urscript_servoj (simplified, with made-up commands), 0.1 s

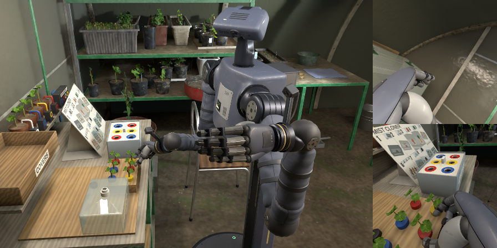R joints 4 1 -42 114 -55 -109 128, 454 -139 102, 68 -5 -73, -8 -100 0, 28, tips 15 17 124, 15 77 125, 6 43 74, -10 40 66, -21 39 59. L joints 9 39 72 132 73 -79 61, 360 487 529, 86 -49 -13, -50 -79 -36, 96, tips 15 12 123, 21 -106 124, 4 -106 125, -13 -107 122, -28 -104 102. Torso joints 761. Base. Camera 564 1028 828, -25 -87 -43, -96 27 0
right: servoj([0.0751, 0.0226, -0.7260, 1.9953, -0.9581, -1.9082, 2.2340])
right: rq_move(181)
right: set_thumb([0.015, 0.017, 0.124])
right: set_index([0.015, 0.077, 0.125])
right: set_middle([0.006, 0.043, 0.074])
right: set_ring([-0.010, 0.040, 0.066])
right: set_little([-0.021, 0.039, 0.059])
left: servoj([0.1528, 0.6812, 1.2631, 2.3092, 1.2700, -1.3763, 1.0695])
left: rq_move(0)
left: set_thumb([0.015, 0.012, 0.123])
left: set_index([0.021, -0.106, 0.124])
left: set_middle([0.004, -0.106, 0.125])
left: set_ring([-0.013, -0.107, 0.122])
left: set_little([-0.028, -0.104, 0.102])
set_torso([0.761])
set_base([0.000, 0.000, 0.0000])

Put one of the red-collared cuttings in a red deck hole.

right: servoj([0.0708, 0.0185, -0.7286, 1.9938, -0.9657, -1.9142, 2.2388])
right: set_index([0.015, 0.076, 0.125])
right: set_little([-0.022, 0.040, 0.058])
set_base([0.000, 0.000, 0.0001])
